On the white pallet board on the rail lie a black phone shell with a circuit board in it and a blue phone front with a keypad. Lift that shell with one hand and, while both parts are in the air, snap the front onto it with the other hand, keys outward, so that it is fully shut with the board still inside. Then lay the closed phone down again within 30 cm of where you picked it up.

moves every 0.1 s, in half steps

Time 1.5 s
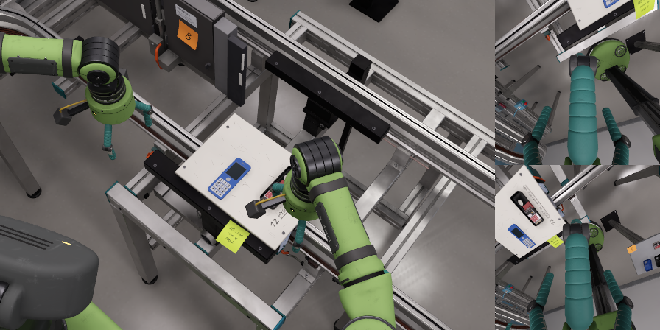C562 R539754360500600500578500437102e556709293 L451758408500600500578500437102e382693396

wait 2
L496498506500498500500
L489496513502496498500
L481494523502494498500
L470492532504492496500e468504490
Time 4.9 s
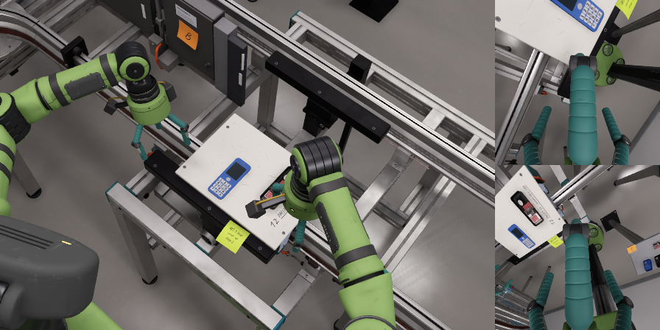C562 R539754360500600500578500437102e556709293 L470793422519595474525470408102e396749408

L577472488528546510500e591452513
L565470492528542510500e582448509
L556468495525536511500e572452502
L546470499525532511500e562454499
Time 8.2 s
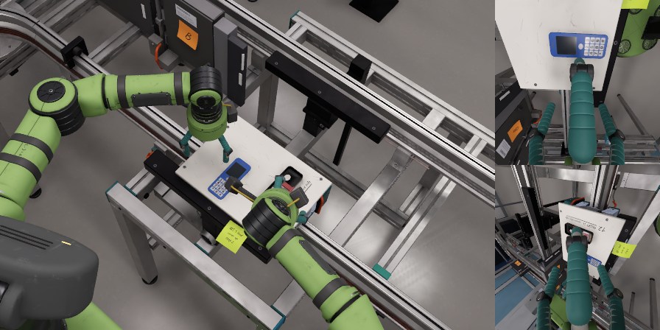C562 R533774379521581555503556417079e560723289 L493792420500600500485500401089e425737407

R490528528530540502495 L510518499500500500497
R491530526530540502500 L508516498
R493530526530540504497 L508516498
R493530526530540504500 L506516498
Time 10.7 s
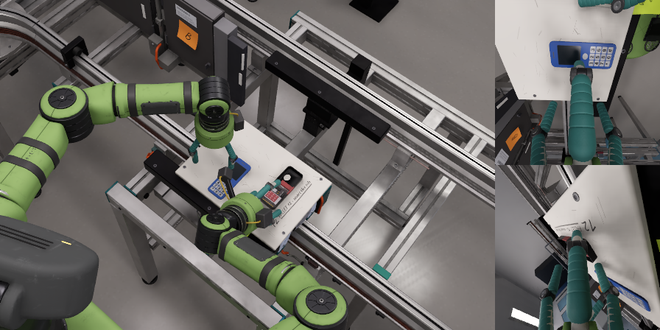C562 R528805396552557564464582456068e545749314 L497799420500600500485500401081e428740406

hold
hold
R500508500498500502494
hold
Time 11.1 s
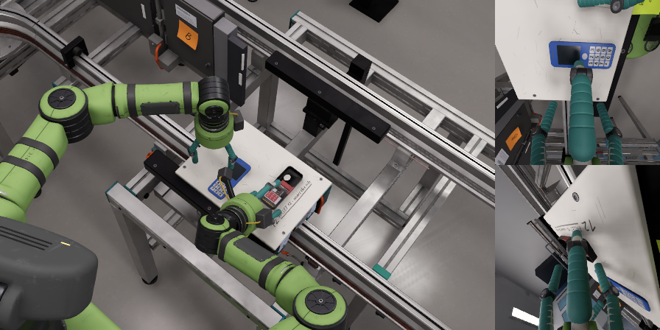C562 R528805396552557564464582456067e545749314 L497799420500600500485500401081e428740406

hold
hold
hold
hold
R502508500500500500460
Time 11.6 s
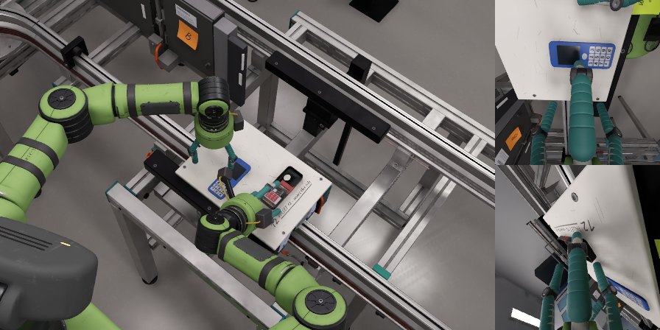C562 R528805396552557563464582456062e545749314 L497799420500600500485500401081e428740406

R502508500500500500460
R504508502500500500460
R504508502500500500460
R504508502500500500460
R504508502500502500460
hold
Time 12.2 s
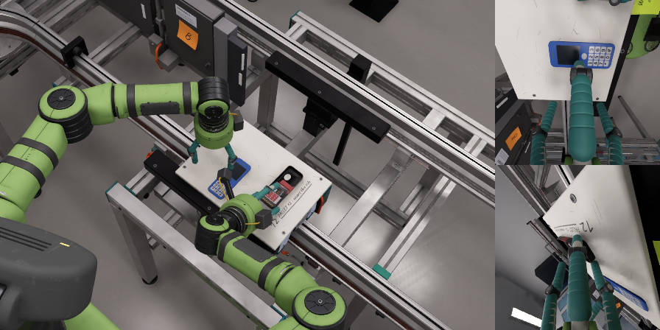C562 R528806396552557564464582456053e545749314 L497799419500600500485500401081e428740406

hold
hold
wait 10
R502492500
R502472496
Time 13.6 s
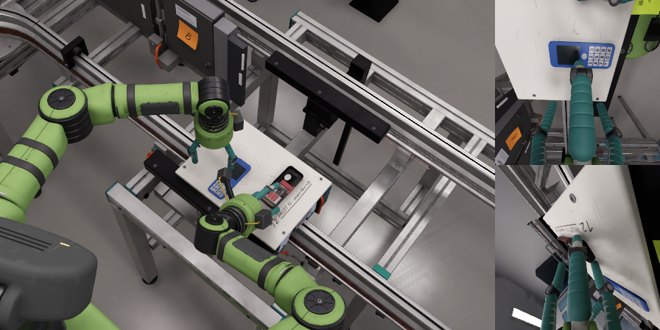C562 R528806396553557563464582456053e545749314 L497799420500600500485500401081e428740406

R499442490
R493412482500498500500 L502500498
R480394469e521436491 L507500490
R468386458500496500500e519432491 L517502483
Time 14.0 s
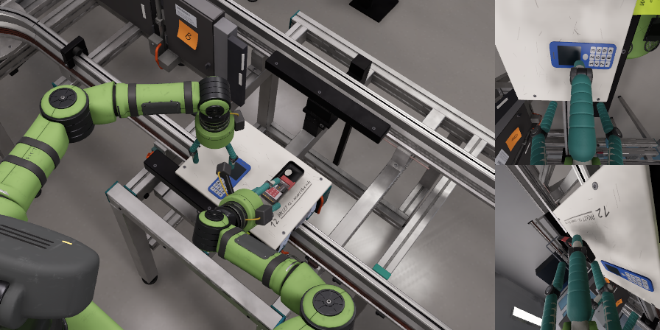C562 R527794393552557564464582456053e548743312 L497799420500600500485500401081e428740406

R461384452500496500500 L529508476
R461390450 L538510472
R466404456500498498500 L536510470
R472426464500498498500 L532508474
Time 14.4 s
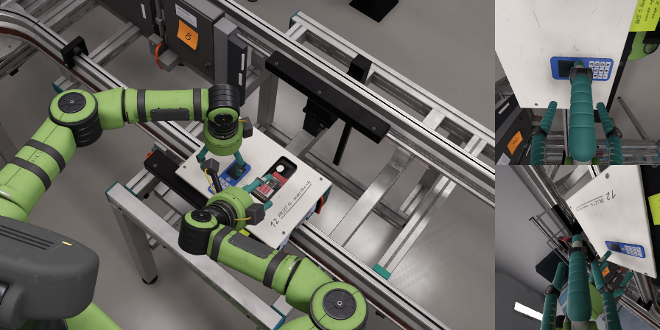C562 R521776386550557565465582455053e550733311 L502800416500600500485500401081e433741404

R481454477 L519506483
hold
R498492498
hold
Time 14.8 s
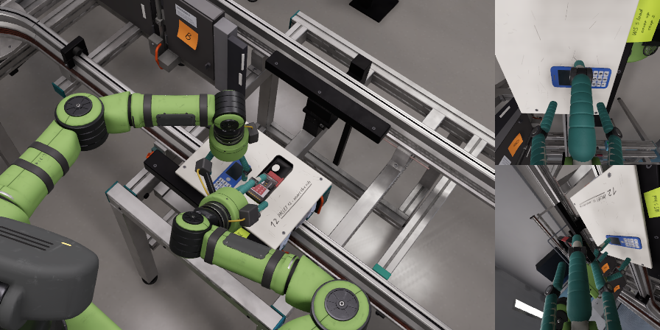C562 R519771383551557565465582455053e550730311 L505801413500600500485500401081e436742403

hold
hold
hold
hold
L500500500
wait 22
L500508500
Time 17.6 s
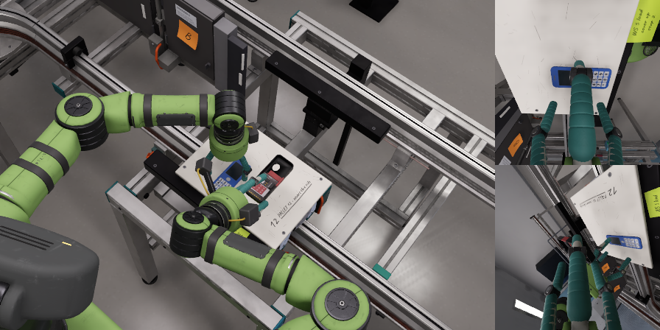C562 R519771383551557565465582455053e550730311 L505801413500600500485500401081e436742403

L500516500
L498528502e502508498
L498536502e500508498
L498536502e498510498
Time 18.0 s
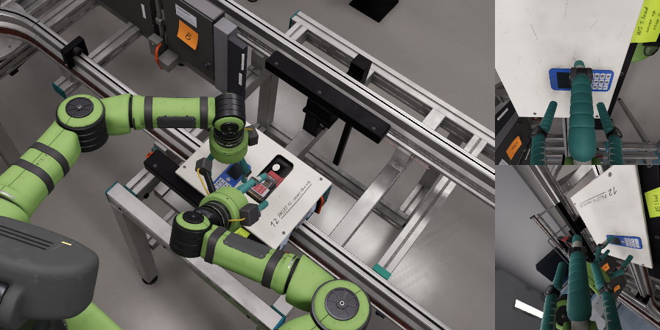C562 R519770383551557565465582455053e550729311 L505804414500600500485500401081e436743403

L498532500
L500524500
L500518500
hold
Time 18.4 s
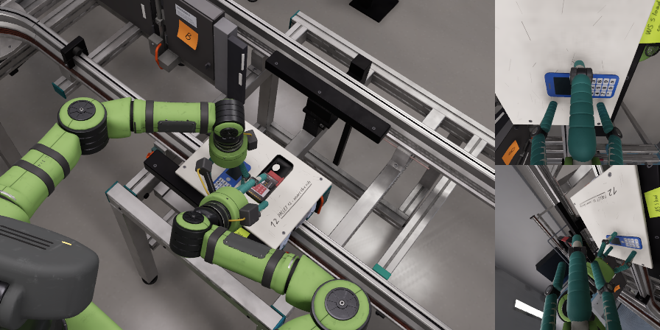C562 R519771383551557565465582455053e550730311 L504809414500600500485500401081e436745402

hold
hold
L500500500500500500492
hold
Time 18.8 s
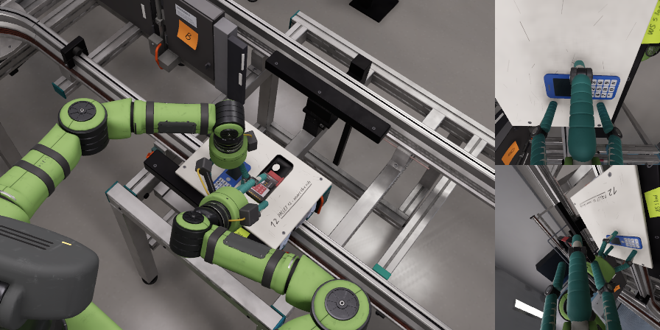C562 R519771383551557565465582455053e550730311 L504810414500600500485500401079e436745402

L502500498
hold
L502500498500500500460
L500500500500500500460
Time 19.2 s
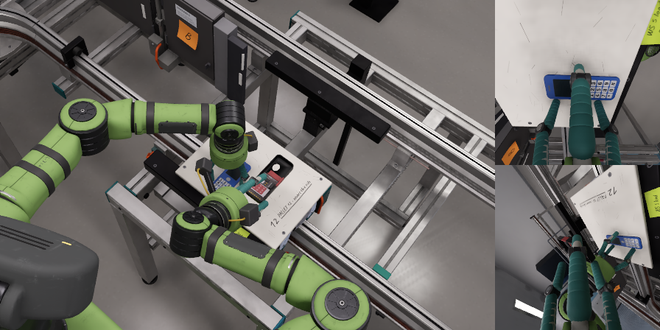C562 R519771383551557565465582455053e550730311 L505810413500600500485500401064e436745402

L500502500500500500460
R500500500 L500502500500500500490
L500502500500500500490
L500502500500500500490
hold
R500500500
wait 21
L500484502
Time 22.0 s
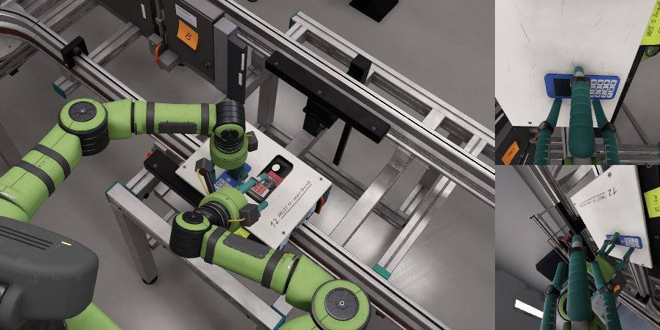C562 R519770383551557565465582455053e550730311 L505810413500600500485500401063e436745402

L500464502
L502432502
L506406504
R496500500 L512388509
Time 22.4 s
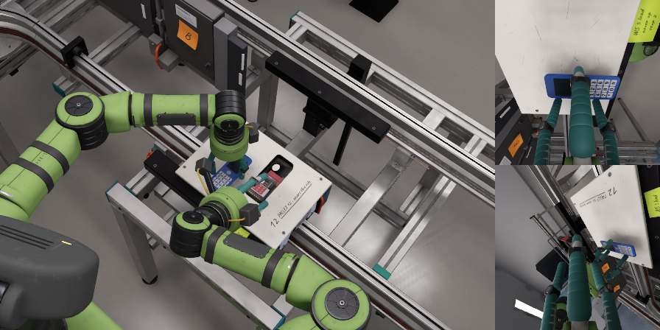C562 R519771383551557565465582455053e550730311 L505799414500600500485500401063e436741403

R494500504 L517378515
R488500507 L517374523
R481500511e487488519 L517374527e518458493
R473500513 L519378523
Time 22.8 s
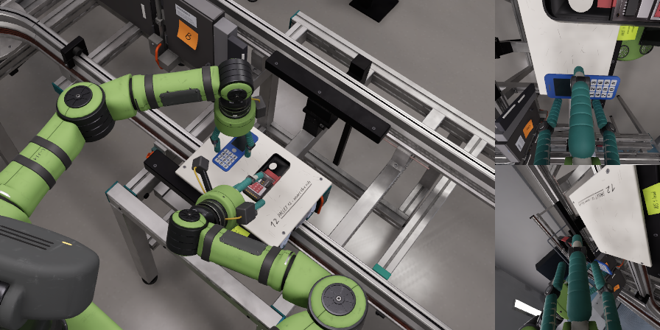C562 R517771384551557565465582455053e549729312 L508778417500600500485500401063e439732402

R471498514e478476527 L521392515e539428474
R469500514e476474529 L534424494
R471500514e472474531 L543458474
R471500514500498502500e477478525 L553488455
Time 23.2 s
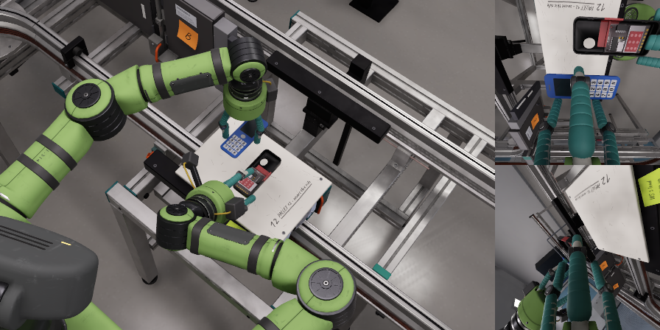C562 R512770386551557565466583455053e545726317 L513767416500600500484500401063e446723397

R475500515e477480523 L553504447
R479500511e485484515 L535512444
R486500507 L513514443
L495510450
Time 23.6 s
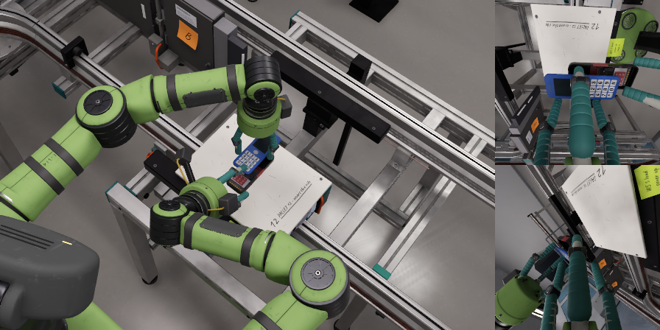C562 R509771388550557565465582455053e542723320 L519768407500600501484501401063e451723394

L488506459
L489504475
hold
hold
